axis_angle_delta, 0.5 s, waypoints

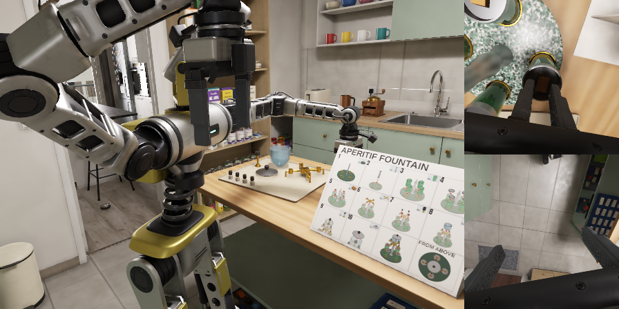R 330 -289 462, 0 0 -100, 0 100 0, 110. L 398 503 138, 0 0 -100, -42 -91 0, 22. Base. Camera 553 -680 555, -46 84 -29, 88 47 -5

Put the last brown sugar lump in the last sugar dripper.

right position: -0.1 0.0 0.0
left position: -5.7 8.7 2.5; rotation: 0.13 -0.73 0.67 9.6
base: 0.0 0.0 0.0
